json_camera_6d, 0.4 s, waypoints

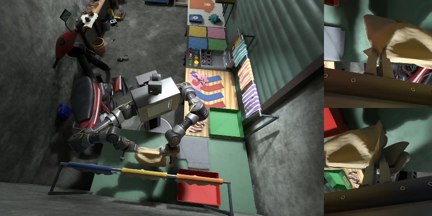R -185 323 1133, 35 48 80, -93 9 36, 8. L 18 343 1126, -23 44 87, -97 -19 -16, 7. Base. Camera 2278, 2 -48 -88
{"right": {"position": [-0.185, 0.323, 1.133], "rotation": [-0.100, 0.871, -0.481, -0.930, 0.090, 0.356], "gripper": 0.008}, "left": {"position": [0.018, 0.343, 1.126], "rotation": [-0.091, 0.876, -0.473, -0.970, -0.185, -0.157], "gripper": 0.007}, "base": [0.000, 0.000, 0.000]}

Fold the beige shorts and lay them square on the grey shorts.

{"right": {"position": [-0.185, 0.323, 1.133], "rotation": [-0.100, 0.871, -0.481, -0.930, 0.090, 0.356], "gripper": 0.004}, "left": {"position": [0.018, 0.343, 1.126], "rotation": [-0.091, 0.876, -0.474, -0.970, -0.185, -0.157], "gripper": 0.008}, "base": [0.000, 0.000, 0.001]}
